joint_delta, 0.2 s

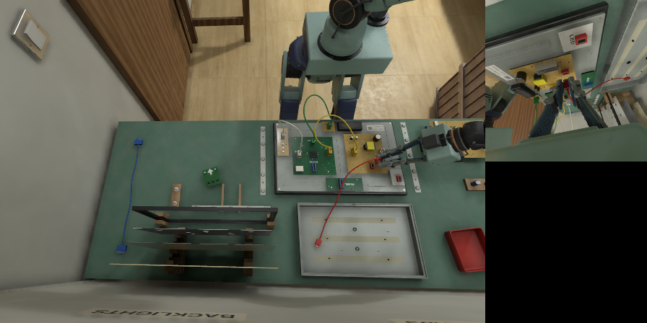R joints -46 44 -10 103 -26 61 145, 413 131 88, -1 -62 -78, 100 0 -2, 15. Torso joints 348. Base. Camera 725 -276 880, -36 -6 -93, -2 100 -5

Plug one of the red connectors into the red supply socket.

R482503488516487473535493
